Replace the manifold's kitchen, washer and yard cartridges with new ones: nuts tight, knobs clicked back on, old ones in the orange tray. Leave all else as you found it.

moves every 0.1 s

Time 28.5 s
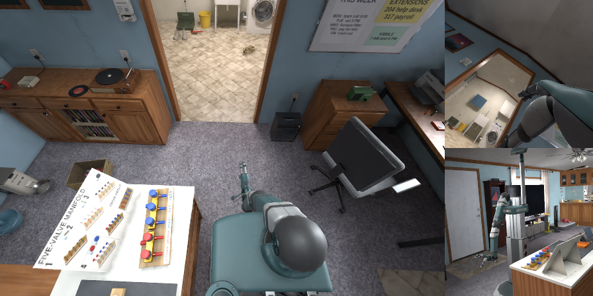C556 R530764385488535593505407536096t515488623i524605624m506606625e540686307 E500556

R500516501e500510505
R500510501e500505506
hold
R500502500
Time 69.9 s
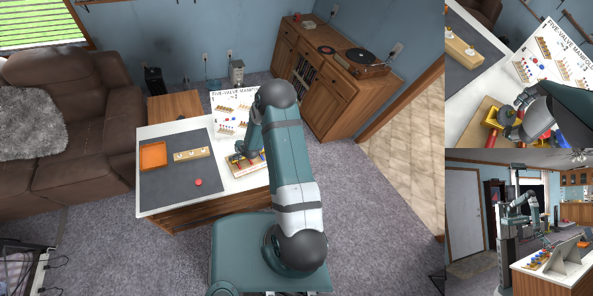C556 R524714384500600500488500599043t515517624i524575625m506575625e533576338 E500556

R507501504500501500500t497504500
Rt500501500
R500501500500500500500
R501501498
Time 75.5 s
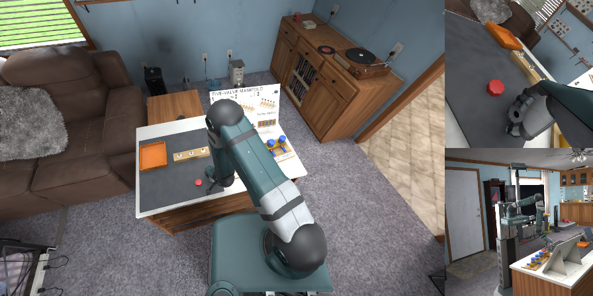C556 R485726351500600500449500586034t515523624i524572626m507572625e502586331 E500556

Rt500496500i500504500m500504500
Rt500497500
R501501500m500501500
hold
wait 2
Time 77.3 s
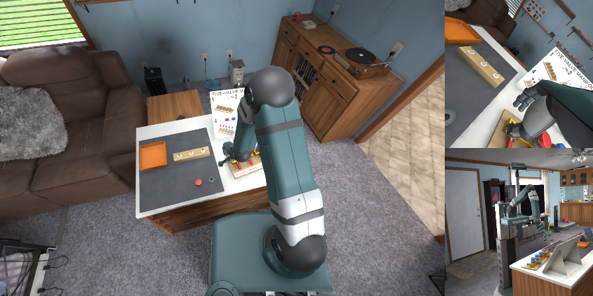C556 R509698371500600499474500596036t515522624i524572626m506572625e525561326 E500556

R532499525501508500500
R525499519501506500500
R515501510
R506503504500501500500
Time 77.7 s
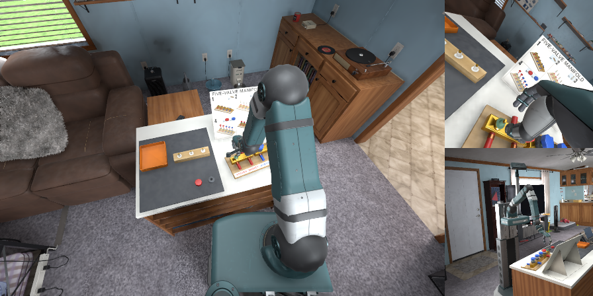C556 R519698379500600500483500598036t515521624i524572626m506572625e531561328 E500556

hold
hold
hold
hold
R500502500
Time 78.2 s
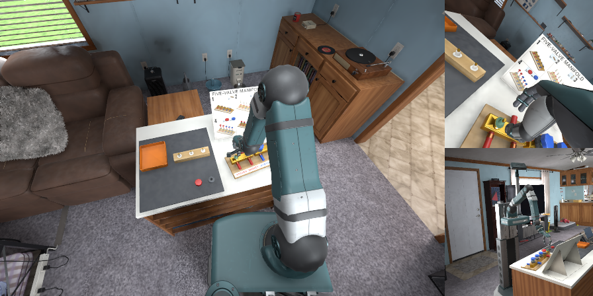C556 R519698379500600500483500599036t515521624i524572626m506572625e532562328 E500556

hold
hold
R500501499
R500503499
R499512500
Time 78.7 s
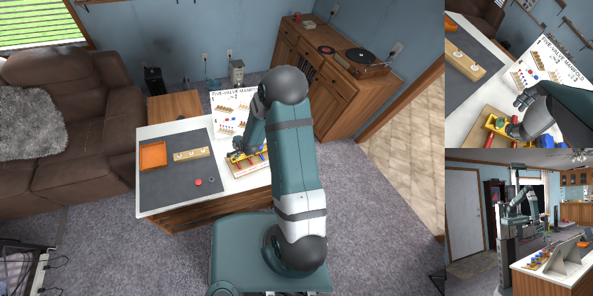C556 R519699379500600500483500599036t515521624i524572626m506572625e532562329 E500556

R499522500i500499500
R499523500t500504500i500497500m500498500
R500518500i500495500m500496500
R500512500t500505500m500496500
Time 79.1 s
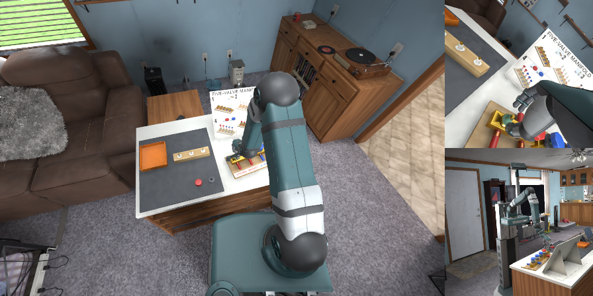C556 R519707379500600500483500599031t515524624i524569626m506571625e531569333 E500556

R500509500t500501500i500498500m500499500
R500507500t500506499i500497499m500498499
R500506500t500504500i500496500m500496500
R500507500
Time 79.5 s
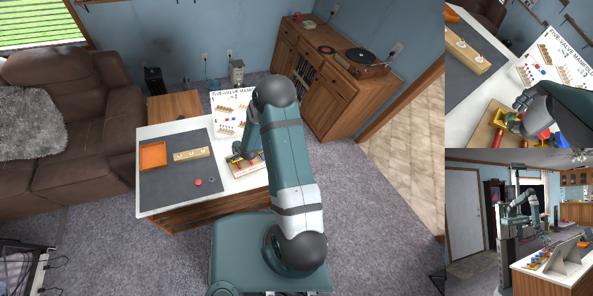C556 R519710379500600500483500599022t515529624i524565625m506567625e530572335 E500556

R500509500t500503501i500496501m500497501
R500507500t500503500i500495500m500496500
R500504500t500504500i500494500m500495500
Rt500505500i500493500m500495500
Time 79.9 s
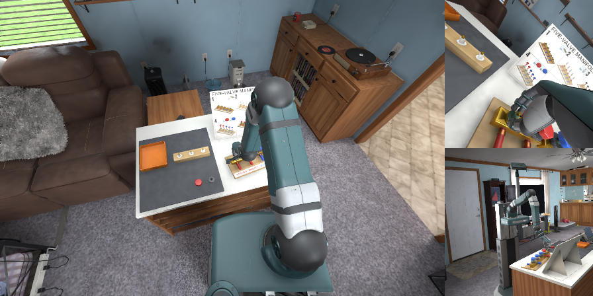C556 R519712379500600500483500599014t515532624i524560626m506562625e530574336 E500556

Ri500494500m500495500
Rt500505500i500493499m500495500
Rt500505500i500499499m500501500
R501500499t500502499i499497499m500499499
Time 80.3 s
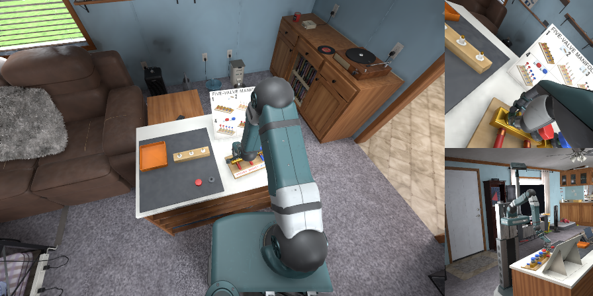C556 R519712379500600500483500599006t515536625i524554626m506559626e530574336 E500556

R501493499t500506498i499496499m500496498
R500484500t501509496i498493498m500492497
R500479500t501511496
R500476500t501512496
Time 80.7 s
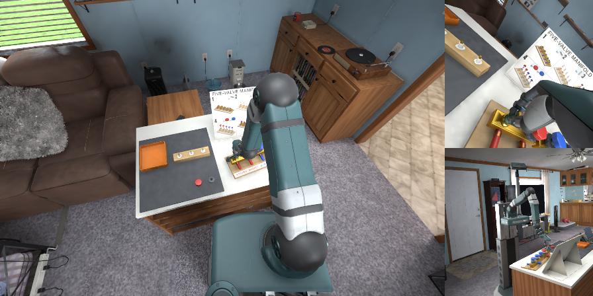C556 R519706379500600500483500599003t516537624i524553625m507558625e531568333 E500556

R495470500500499500500
R487466500500497500500m499493497
R470476499500493500500
R455491499499489500500
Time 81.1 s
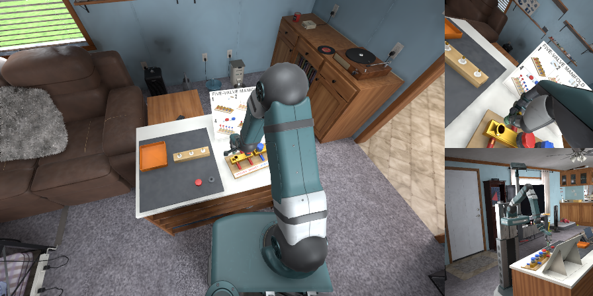C556 R512694379500600500478500598003t516538624i523553625m506558625e528559325 E500556

R447500500499488500500
R446502500500488500500
R446502499500489501500
R445502498500489501500
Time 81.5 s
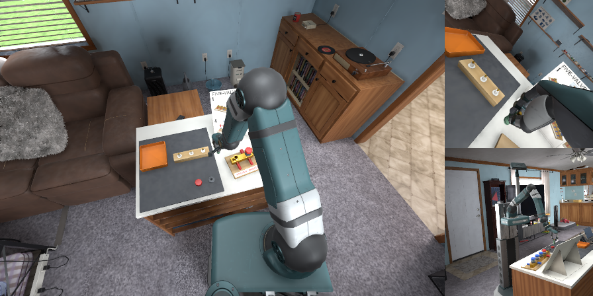C556 R491694379500600500461500592003t516538624i523553625m506558625e518560323 E500556

R444502498500489501500
R444502498500490501500
R446502497500490501500
R446502497500490500500
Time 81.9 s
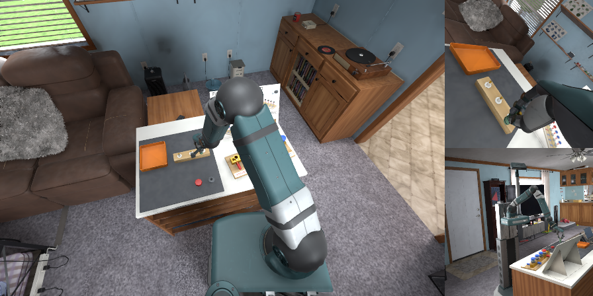C556 R468694379500600500448500585003t516538624i523553625m506558625e507564321 E500556

R446502498500491500500
R445501498500492501500t500510496
R445502498500492501500
R446502498500492501500
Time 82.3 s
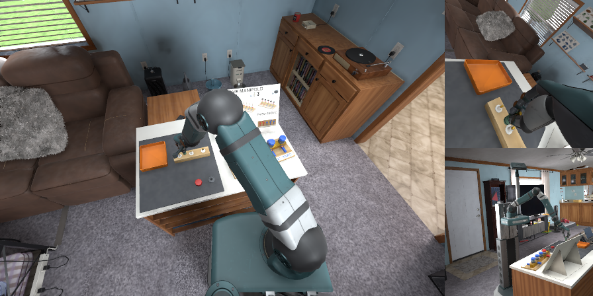C556 R445695378501600499437501578003t515538624i523553625m506558625e497570319 E500556

R446502498501492501500
R447501498501493501500
R447502498500493501500
R447502498500494500500
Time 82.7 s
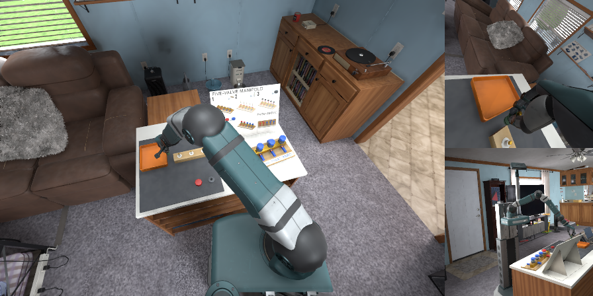C556 R423695378500600500429500571003t515538624i523553625m506558625e488579317 E500556

R447502498500494500500
R448503498500494501500
R452511498501495501500
R460520498501496501500
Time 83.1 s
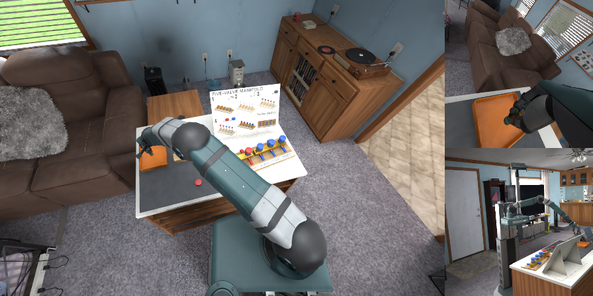C556 R401697377501600499423501564003t515538624i523553625m506558625e480594316 E500556

R477526499
R492526500
R500517501
R501507500t499510497i500496499
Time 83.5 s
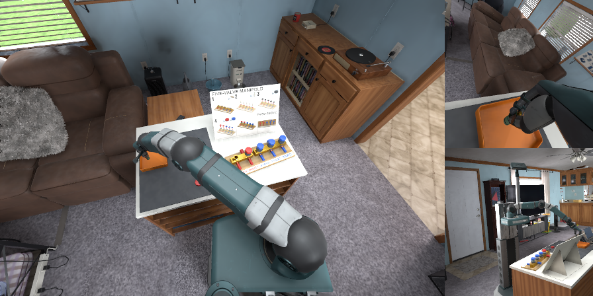C556 R395706377500600500422501563003t515538624i523553625m506558625e477606315 E500556

hold
hold
R499509500500500500500
R498518501
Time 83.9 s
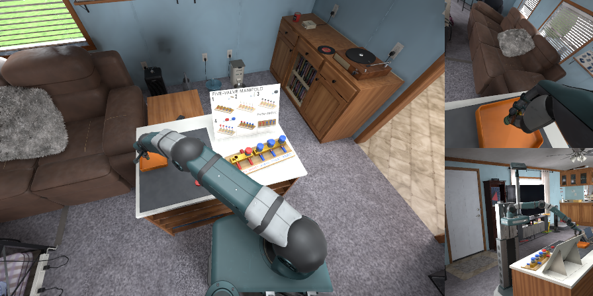C556 R395707377500600500422500563002t515538624i524551625m506558625e477607316 E500556

R497523501
R498523502
R499518501
R500513501t500508497i499499499m500494497
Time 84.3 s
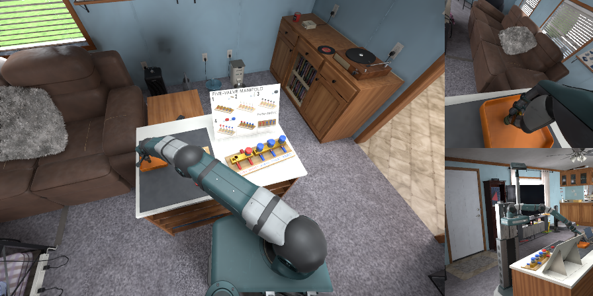C556 R394716377500600500422500563002t515538624i524551625m506558625e477617316 E500556

Rt500503499i500499500m500498499
Rt500499500i500501500m500501500
Rt500497500i500503500m500503500
Rt500495500i501506500m500505500
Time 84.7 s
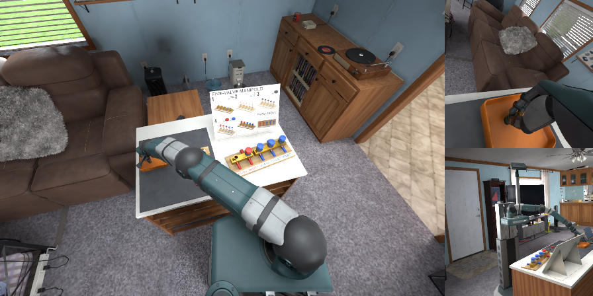C556 R394717377500600500422500563005t515536624i524552625m506560625e477618316 E500556

Rt500489500i501516500m500510500
Rt500492501i501517500
Rt500495500i499513499m500504500
R500501499t500499500i499503500m500498500
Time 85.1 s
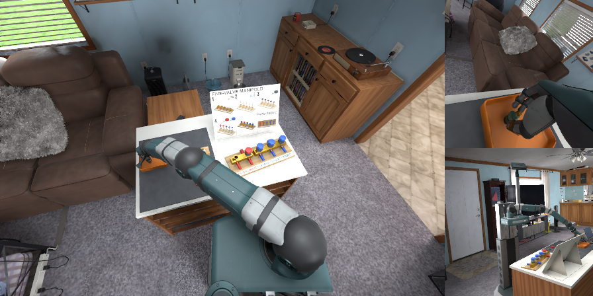C556 R394718377500600500422500563027t515527624i525569625m506569625e477618316 E500556

Ri499498501
R500501500
Ri500498500
hold
hold
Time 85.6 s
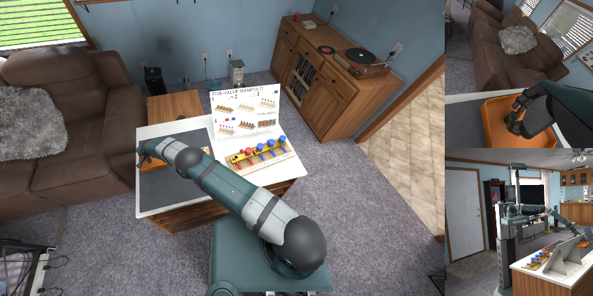C556 R394718377500600500422500563024t515527624i524567625m506566625e477618316 E500556

R500490500t500499500m501501500
R501479500t500498500i500502500m501502500
R510471502500501500500
R522471503500502500500t500497500i500503500m500503500
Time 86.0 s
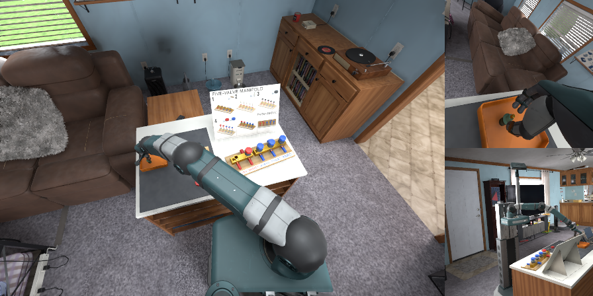C556 R396710378500600500423500563027t515526624i524568625m507568625e477609316 E500556

R536480506500504500500
R547492507499506500500t500498500i500502500m500502500
R551499508499507499500
R551499508500506499500t500498500i500502500m500502500
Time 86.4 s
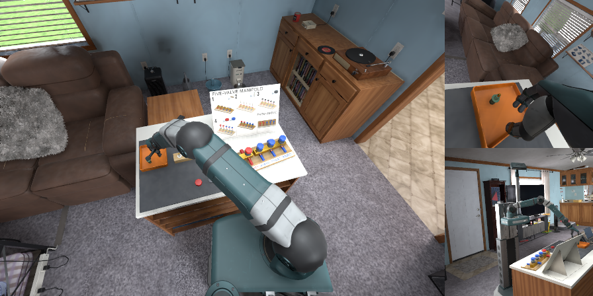C556 R413704380499600500428500569032t515524624i524570625m507570625e483592319 E500556

R551499508500506499500
R550499508500507499500
R542500507499506500500
R531501505499505500500
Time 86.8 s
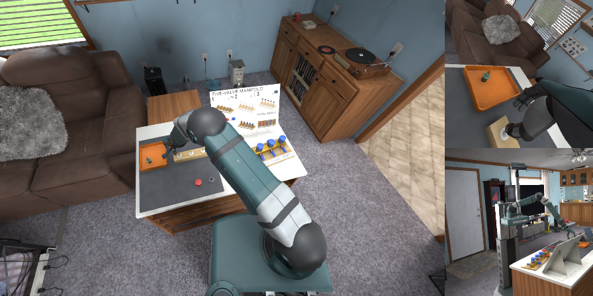C556 R433703383500600500435500576035t515522624i524572625m507572625e491583322 E500556

R517502503
R507503502
R502502502
R501502501500500500500
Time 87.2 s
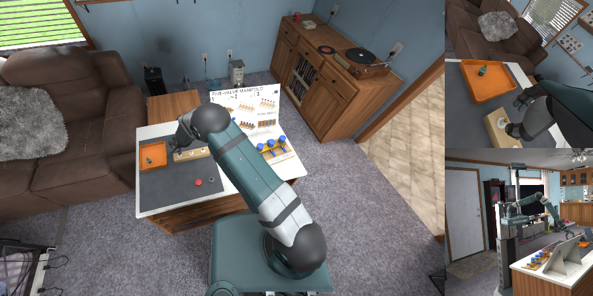C556 R437704384500600500436500577035t515522624i524572625m507572625e493582323 E500556

hold
hold
hold
hold
R500513501
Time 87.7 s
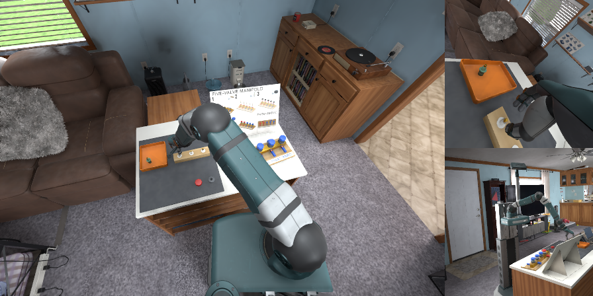C556 R437704384500600500437500577035t515522624i524572625m507572625e493582323 E500556

R500523501t500501500m500499500
R500524501t501505499i499498499m500497499
R500518501t500505500i500495500m500495500
R500512500t500502500i500499500m500499500
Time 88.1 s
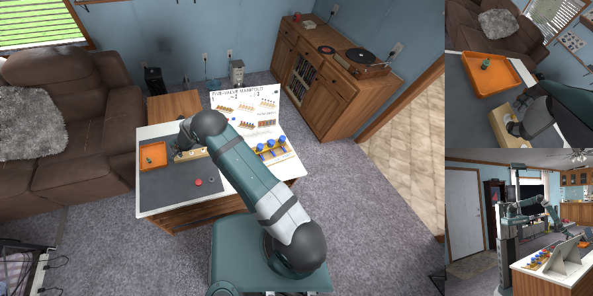C556 R438713384500600500437500577028t515526624i524569625m507569625e491589325 E500556

R500508500t500505499i500498500m500498499
R500507500t500503500i500496500m500496500
R501507500i500496500
R500508500t500501501i500496501m500496501
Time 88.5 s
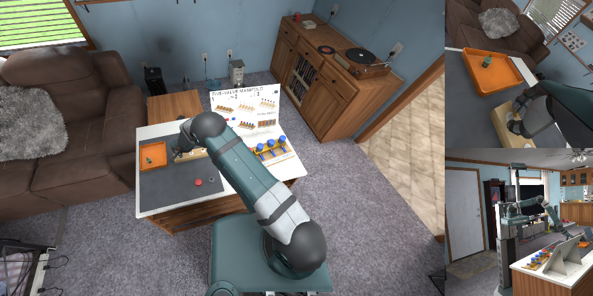C556 R438716384500600500437500577021t515529624i524566625m507565625e491592326 E500556

R500509500t500500501i499500500m500499500
R500507500t500505499i499497499m500498499
Rt500504500i500494500m500495500
Rt500504500i501496500
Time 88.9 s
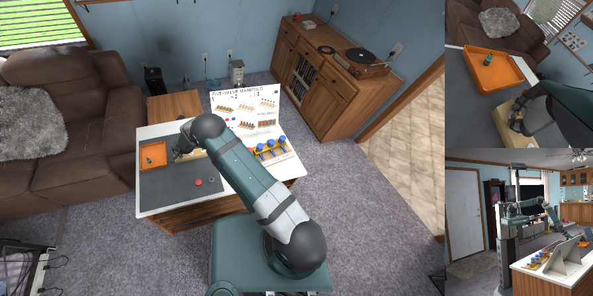C556 R437718384500600500437500577014t515532624i523562625m507561625e491594326 E500556

Ri501496500m500496500
Rt500503500i500495500m500495500
Rt500504500m500495500
Rt500504500i500495500m499500500
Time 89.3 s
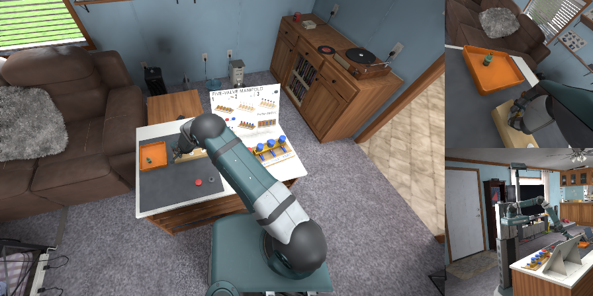C556 R437718384500600500437500577007t515535625i524557626m507557626e491593326 E500556

R500500499t500499500i500494500m500501499
R500493499i500494500
R500485500t500505499i499499499m500495499
R501479500t501510498i499498498m500494499
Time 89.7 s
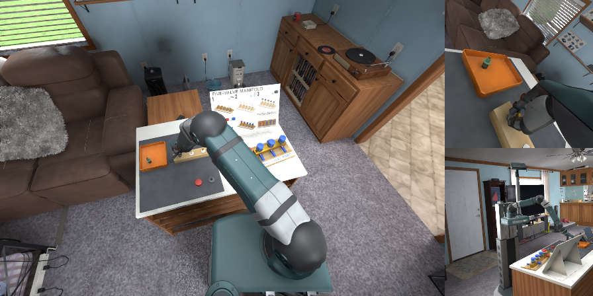C556 R437713384500600500437500577005t515535625i524553626m507557625e491591325 E500556

R501475500t500507498i499500498m500495499
R505468500t500507498
R513464499500501500500t500507498i499498499m499494498
R530472497500504500500t500508497i499497499m499494497
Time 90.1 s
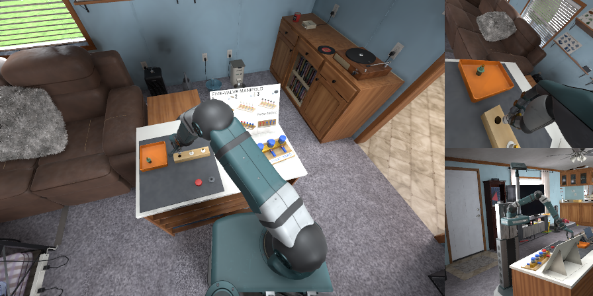C556 R441699384500600501438499578004t516536624i523554625m506557626e495579323 E500556

R544486496499506500500t500509497i499496499m499493497
R552494495499507499500t500510497
R553497494499508499500t500511497m500493497
R553497494500508500500
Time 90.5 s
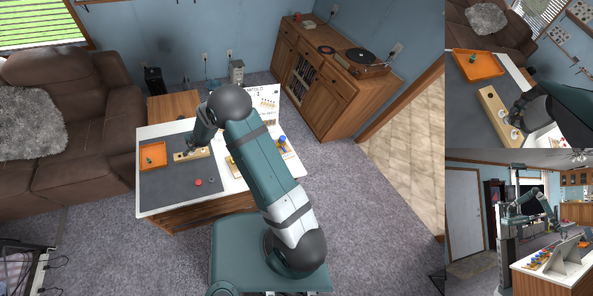C556 R463696381500600500447500585003t516537624i523553625m506557626e504569322 E500556

R553497495500508500500
R554498495500509499500m499492496
R555498495499510499500
R555498496499510499500
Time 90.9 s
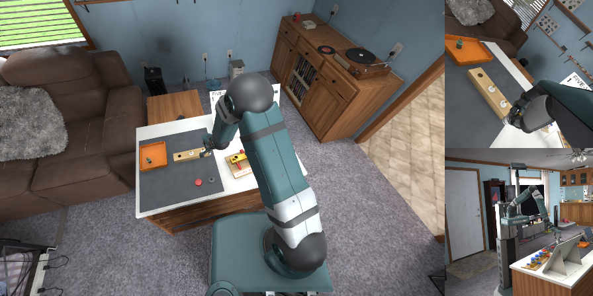C556 R485694379500600500459500591003t516537624i523553625m506557626e514562323 E500556

R555497497500510500500
R555498497500511500500
R555499499500512500500
R554501502500512499500t499510496
